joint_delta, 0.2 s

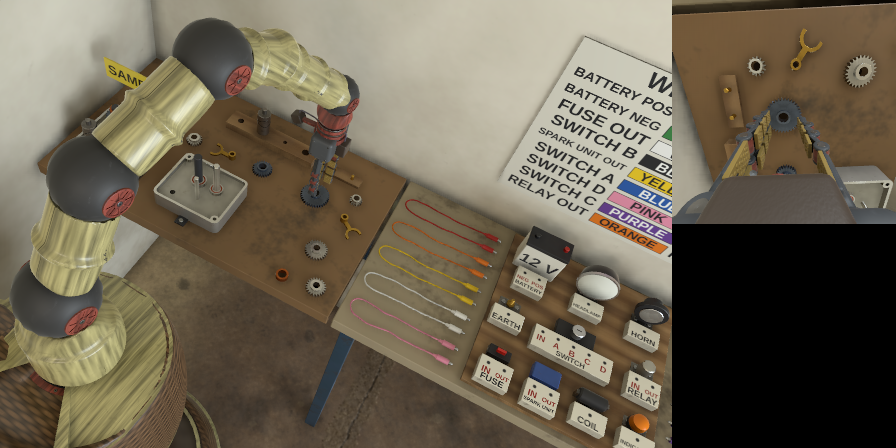R joints 12 26 28 79 0 47 74, 654 -129 63, -1 1 -100, -100 -7 1, 43. Torso joints 172. Base. Camera -192 -467 1169, 56 18 -81, 50 -85 16

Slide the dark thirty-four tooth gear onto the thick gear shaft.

R499500502502498493502500
